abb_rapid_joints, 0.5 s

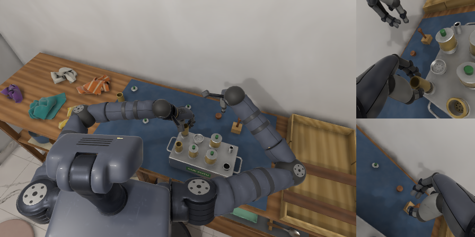R joints 62 73 -42 116 64 -87 45, 511 -370 269, 0 0 -100, 99 -17 0, 25, tips 14 27 124, 24 67 125, 7 66 125, -10 41 66, -22 39 59. L joints 85 0 -82 94 62 -69 41, 449 -200 205, 0 0 -100, -57 82 0, 25, tips 15 -26 124, 24 -65 125, 6 -66 125, -10 -42 56, -22 -42 51. Torso joints 706. Base. Camera -105 -173 1029, 59 1 -81, 0 -100 -1
T_ROB_R: MoveAbsJ [61.5,73.0,-41.9,116.4,64.1,-86.7,45.4], vmax, fine, tool0;
T_ROB_R: g_MoveTo 24.5;
T_ROB_R: Set_thumb [14.4,27.1,124.5];
T_ROB_R: Set_index [23.8,66.8,125.5];
T_ROB_R: Set_middle [6.7,66.5,125.1];
T_ROB_R: Set_ring [-9.8,40.7,66.4];
T_ROB_R: Set_little [-21.6,39.4,59.0];
T_ROB_L: MoveAbsJ [84.7,-0.3,-82.3,93.7,61.7,-68.8,40.8], vmax, fine, tool0;
T_ROB_L: g_MoveTo 24.5;
T_ROB_L: Set_thumb [15.0,-26.0,124.3];
T_ROB_L: Set_index [24.2,-65.1,125.2];
T_ROB_L: Set_middle [5.7,-66.0,124.8];
T_ROB_L: Set_ring [-10.4,-42.1,56.0];
T_ROB_L: Set_little [-21.9,-41.6,51.0];
Set_torso [705.8];
Set_base [0.0,0.0,0.0];

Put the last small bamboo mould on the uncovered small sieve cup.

T_ROB_R: g_MoveTo 24.6;
T_ROB_R: Set_thumb [14.5,27.0,124.5];
T_ROB_R: Set_index [23.7,67.1,125.4];
T_ROB_R: Set_little [-21.7,39.3,58.5];
T_ROB_L: MoveAbsJ [83.5,0.2,-83.2,94.5,60.3,-68.2,41.5], vmax, fine, tool0;
T_ROB_L: g_MoveTo 10.0;
T_ROB_L: Set_thumb [16.0,-40.1,120.3];
T_ROB_L: Set_index [22.9,-58.2,123.4];
T_ROB_L: Set_middle [5.5,-59.8,122.7];
T_ROB_L: Set_ring [-10.2,-42.0,56.5];
T_ROB_L: Set_little [-21.3,-41.2,51.8];
